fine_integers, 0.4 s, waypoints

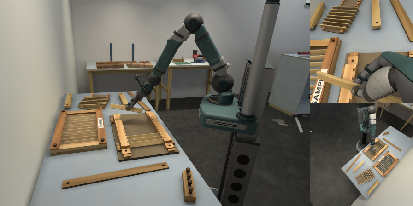R 578 68 125, 48 63 -61, 33 -77 -55, 2, tips 15 38 124, 21 55 125, 4 56 125. Base. Camera 122 1127 617, 24 -90 -37, -96 -28 5
57781,6830,12491,-23375,-1932,-7730,230,1529,3808,12444,2119,5464,12544,445,5612,12501,0,0,0

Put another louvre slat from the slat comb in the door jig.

57610,6923,12596,-23371,-1936,-7756,0,1610,4462,12233,2070,4898,12345,455,5397,12400,-9184,-744,1724
